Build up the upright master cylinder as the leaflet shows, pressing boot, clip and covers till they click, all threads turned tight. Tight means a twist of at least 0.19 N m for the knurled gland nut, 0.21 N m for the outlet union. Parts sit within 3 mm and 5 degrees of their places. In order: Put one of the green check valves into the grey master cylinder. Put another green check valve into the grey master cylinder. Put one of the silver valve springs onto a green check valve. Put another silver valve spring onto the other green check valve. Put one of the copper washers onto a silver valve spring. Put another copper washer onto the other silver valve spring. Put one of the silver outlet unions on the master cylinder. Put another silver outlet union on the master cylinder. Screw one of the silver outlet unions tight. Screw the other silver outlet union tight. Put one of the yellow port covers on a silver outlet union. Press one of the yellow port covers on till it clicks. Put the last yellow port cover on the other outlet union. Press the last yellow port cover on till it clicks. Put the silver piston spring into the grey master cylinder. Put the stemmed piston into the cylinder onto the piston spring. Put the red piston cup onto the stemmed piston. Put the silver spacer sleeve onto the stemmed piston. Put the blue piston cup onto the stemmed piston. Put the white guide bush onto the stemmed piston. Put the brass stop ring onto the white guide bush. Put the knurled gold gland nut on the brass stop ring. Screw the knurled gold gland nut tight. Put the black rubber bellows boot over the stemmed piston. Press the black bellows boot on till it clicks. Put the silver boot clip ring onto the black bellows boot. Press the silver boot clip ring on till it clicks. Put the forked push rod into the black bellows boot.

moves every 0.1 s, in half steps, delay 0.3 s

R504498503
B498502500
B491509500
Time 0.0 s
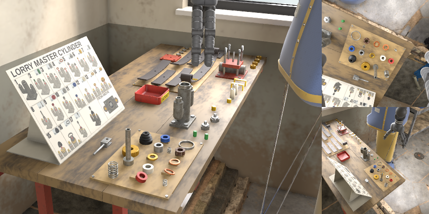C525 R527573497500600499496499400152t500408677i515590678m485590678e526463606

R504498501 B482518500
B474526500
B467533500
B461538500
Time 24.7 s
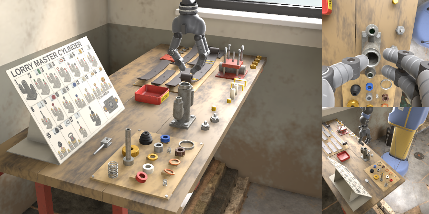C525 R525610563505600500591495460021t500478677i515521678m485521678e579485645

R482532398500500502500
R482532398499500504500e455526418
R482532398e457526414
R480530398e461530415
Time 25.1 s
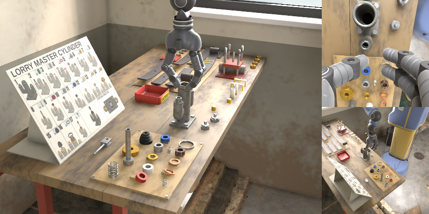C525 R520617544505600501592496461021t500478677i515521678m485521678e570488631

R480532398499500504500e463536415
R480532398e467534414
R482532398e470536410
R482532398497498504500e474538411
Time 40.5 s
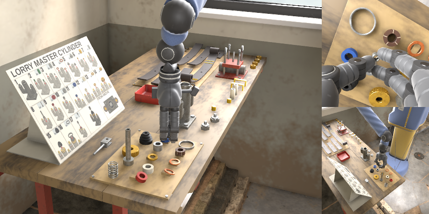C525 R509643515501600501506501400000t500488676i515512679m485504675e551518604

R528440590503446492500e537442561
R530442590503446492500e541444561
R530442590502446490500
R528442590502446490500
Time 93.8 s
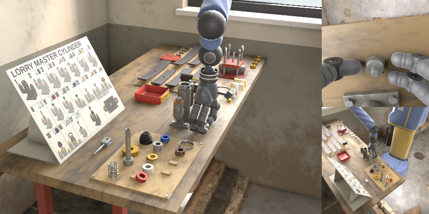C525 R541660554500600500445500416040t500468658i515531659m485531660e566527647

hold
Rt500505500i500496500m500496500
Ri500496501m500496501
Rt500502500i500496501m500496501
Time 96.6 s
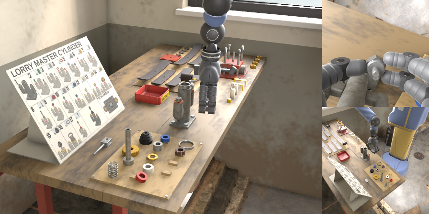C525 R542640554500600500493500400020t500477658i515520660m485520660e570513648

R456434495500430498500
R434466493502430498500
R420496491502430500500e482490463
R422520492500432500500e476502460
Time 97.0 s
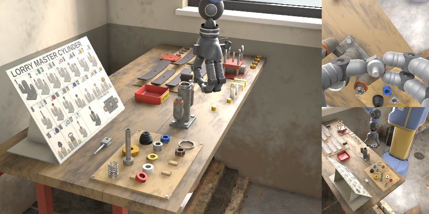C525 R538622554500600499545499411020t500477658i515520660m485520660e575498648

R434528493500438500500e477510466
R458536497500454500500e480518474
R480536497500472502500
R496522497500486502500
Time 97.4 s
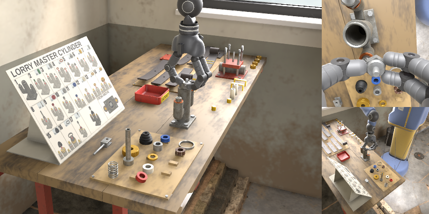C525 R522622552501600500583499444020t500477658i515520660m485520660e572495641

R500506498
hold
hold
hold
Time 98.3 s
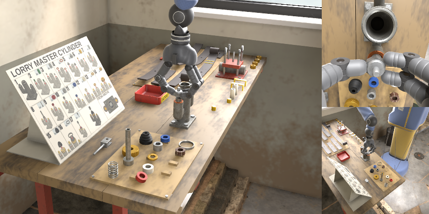C525 R517629552500600500592500460020t500477658i515520660m485520660e569498637

R502502498
R502504498
R502502498
R502504498
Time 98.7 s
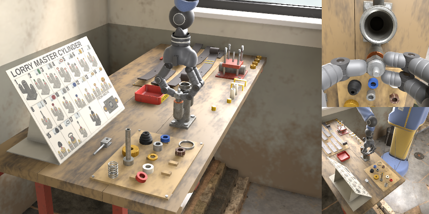C525 R518630552500600500592499460020t500477658i515520660m485520660e568499637

R502506498
R502504498
hold
hold
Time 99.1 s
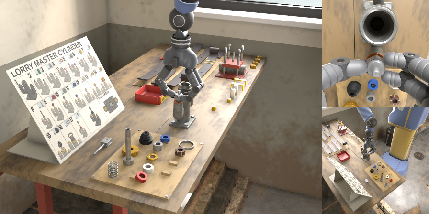C525 R518632552500600499592499460020t500477658i515520660m485520660e568500637

Rt500502502i500498501m500498501
Rt500489512i500513513m500513513
Rt500462521i500541521m500541521
Rt500442517i500556517m500557517
Rt500450506i500550505m500551505
Rm500529498
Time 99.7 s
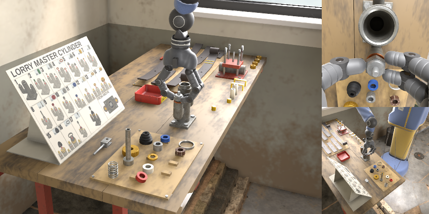C525 R518632552500600499592499460034t500470667i515527668m485527669e568500637

Rt500487497i500512498m500514497
Ri500509498m500508498
hold
Rt500497499
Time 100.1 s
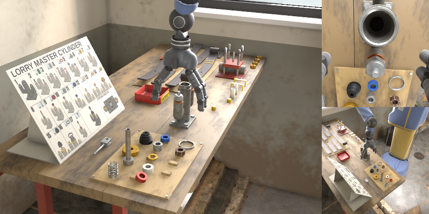C525 R518632552500600499592499460147t500414678i515583679m485584680e568500637

Rt500507499i500491500m500492500
R502494498500498500500t500511499i500488500m500488500
R502490498500496500500t500511500i500489500m500489500
R500488498502494500500t500509499i500489499m500490499
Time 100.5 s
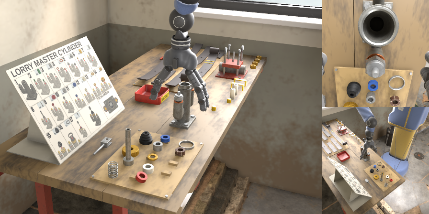C525 R518632552500600499592499460152t500409677i515590678m485589678e568500637

R500490498502492500500t500507500i500489500m500489500
R503490496500490500500t500506500i500489500m500489500
R502490498500490500500t500506500i500488500m500489500
R502488498500490500500t500507500i500488500m500489500
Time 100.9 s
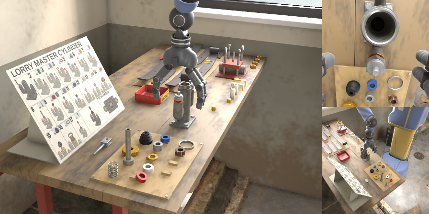C525 R518631552500600500593500463127t500424677i515573678m485573678e568499637

R502488498500490500500t500508500i500488500m500489500
R502488498500488500500t500508500i500488500m500489500
R502488498500488500500t500509500i500488500m500489500
R503488496500488500500t500509500i500488500m500488500
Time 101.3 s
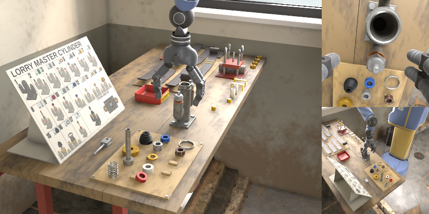C525 R518629552500600500596500470105t500432677i515558678m485560678e568498636

R500488498500488500500t500509500i500488500m500488500
R500488498500488500500t500509500i500488500m500488500e502490498
R502488498500490500500t500509500i500488500m500488500
R502486498500490500500t500512500i500488500m500488500
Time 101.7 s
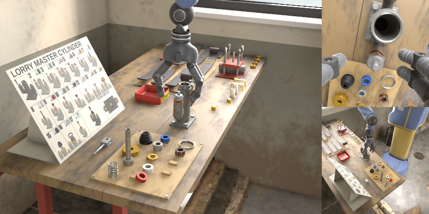C525 R518627552500600500598500479080t500442677i515544678m485546678e569496636

R502488498500490500500t500512500i500488500m500487500
R502488498500488500500t500512500i500488500m500487500
R502490498500490500500t500512500i500488500m500487500
R502490498500490500500t500513500i500494500m500494500
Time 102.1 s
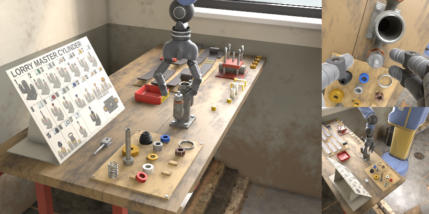C525 R517625552500600500599500487053t500455677i515530678m485532678e570494636

R502490498500490500500t500513500i500495500m500494500
R501488496502492500500t500513500
R501488496502492500500t500502499i500497499m500497499
R500490498500492500500t500503498i500496498m500495498
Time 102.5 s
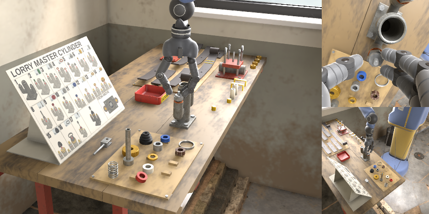C525 R518624552500600499600500495025t500471677i515518678m485519679e570492636

R502492498500492500500t500501500i500499500m500499500
R502490498500492500500t500505500i500498500m500498500
R502490498500492500500t500507499i500497499m500497499
R502492498500494500500t500508497i500495498m500495498
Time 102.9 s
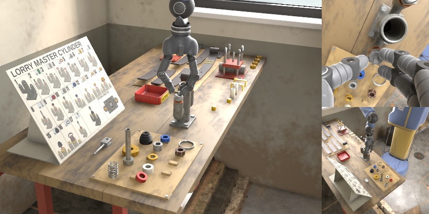C525 R517622552500600500600500501014t500478676i515514677m485514677e571491635

R502492498500494500500t500499500i500502500m500501500
R500492498500494500500t500498502i500504502m500504502
R500492498500494500500m500504501
R503494496500494500500t500500501i500502501m500502501
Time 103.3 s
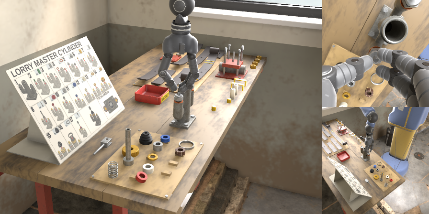C525 R517621552500600500600500506003t500486674i515511676m485511677e571490635

R503496496500496500500m500501500
R502500498
R502500498
hold
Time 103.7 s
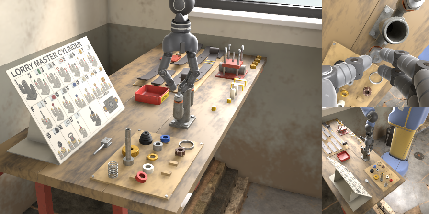C525 R517620552500600500599500511010t500483677i515515678m485515678e572489635

hold
R503508496
R503518496e493512495
R502520498
R502512498500506500500
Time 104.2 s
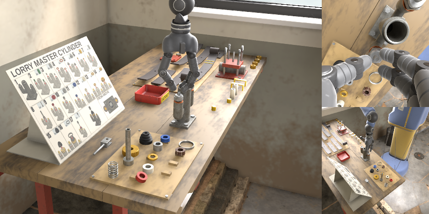C525 R517620552500600500599500511010t500483677i515515678m485515678e572489635

R502508498500540502500
R502504500502578502500e492530513
R502502500502598502500
R504502501500602502500e494532513
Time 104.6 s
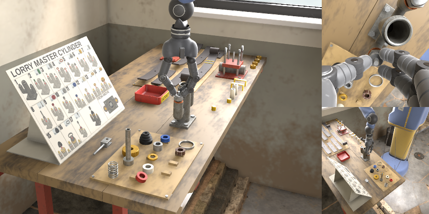C525 R517624552501600500600500506010t500483677i515515678m485515678e571491635

R504500501500602502500
R504500501500600500500m500497499
R504500501500600500500e494532511
R504500499502600500500m500496499
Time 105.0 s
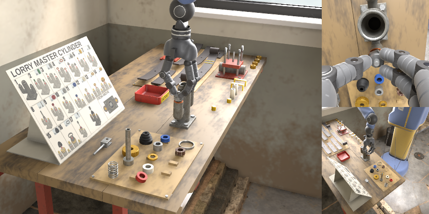C525 R517625553499600500580500440011t500483677i515516678m485518679e570496638

R504500499502598500500m500495499
R504500499502596502500t500501500e496528512
R504500501500598502500m500494498
R504500499500598502500e497524508
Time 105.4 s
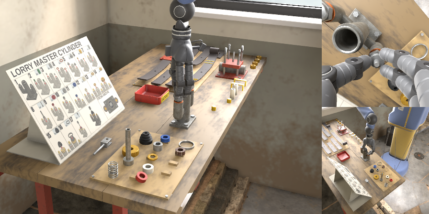C525 R518625553500600500519500402012t500483677i515516678m485518679e569502641

R504500499502596500500m500493497
R504500499502596500500m500492497
R504500499500596502500m500491497e497526508
R504500499500598502500
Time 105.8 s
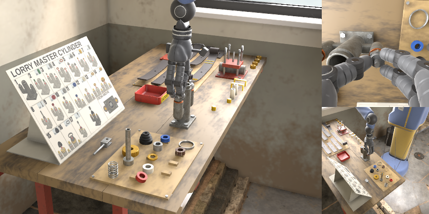C525 R518625553500600500450500414011t500484677i515516678m485519679e568507643

R504500499502598500500m500490496
R504498499502588500500i500498499e496522501
R504494499500524500500m500489496
R504488501500452500500
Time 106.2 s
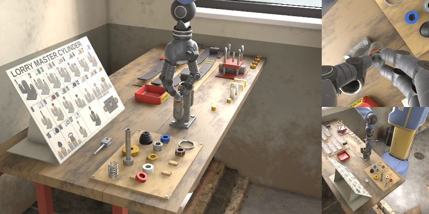C525 R518625552500600500405500468012t500483677i515517679m485518679e568512644

R504486501500412500500m500489496e503478494
R504488499500402498500i500496499e503472492
R503494496500400498500m500495498e501478492
R503496496500400498500i500495499m500498499
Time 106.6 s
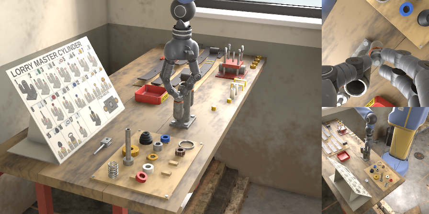C525 R518624553500600500405500470010t500483677i515517678m485514678e568513645

R500496498500402498500i500496499m500505502e501482492
R498498500500402498500i500500499m500506502
R498498500500404498500i500502500m500506502e503480494
R498496498500404500500
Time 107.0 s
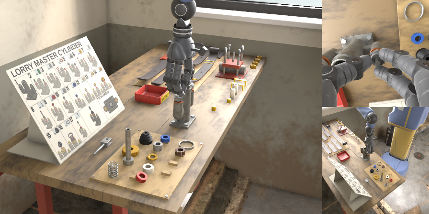C525 R518623553500600500449500414005t500483677i515514678m485509676e568508643

R501496496500404500500m500504502e503480492
R501498496500402498500m500504502
R500498498500400498500e502478488
R501498496498398498500
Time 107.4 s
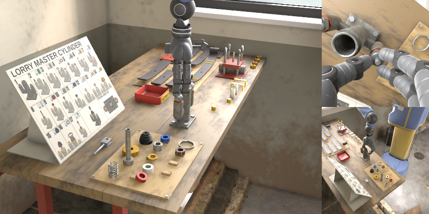C525 R518623553500600500518500402008t500483677i515515678m485514677e569503641

R501496496500400498500m500499499e502476488
R501498496500400500500
R501500496500398500500e502478486
R503504496500404500500
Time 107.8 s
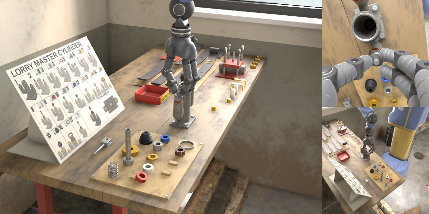C525 R517623553500600500579499439010t500484677i515515678m485517679e570498639

R503504496500466500500
R502504498500546500500e495520507
R502504500500590500500t500499500
R504502503500602502500
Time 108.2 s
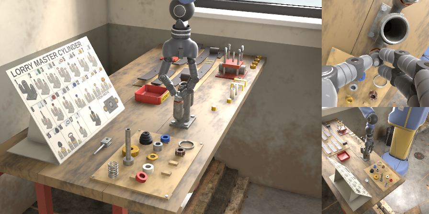C525 R517624552500600500600500502009t500483677i515515678m485515678e570492636

R504502503502604502500e495534517
R504502501502604502500m500500501
R502502498502602500500e494530511
R502502498500600500500
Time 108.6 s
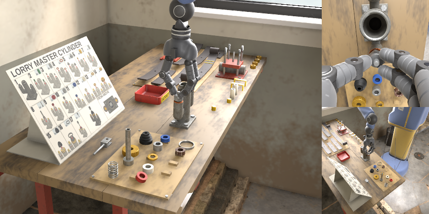C525 R517625553500600499582500443010t500483677i515515678m485516678e570497638

R504504501502600502500e496528512
R504504501502600502500
R504504501502598500500
R504504499502598500500e495528507
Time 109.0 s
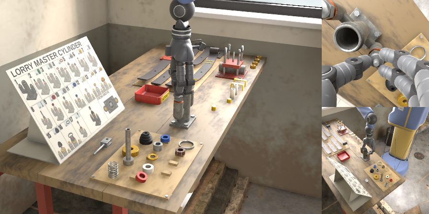C525 R518625553500600499523499403010t500482677i515515678m485516678e569503641

R504504501502598500500
R504504499502598500500e495526505
R504504499502598500500m500499500
R504504499502600500500e495526505
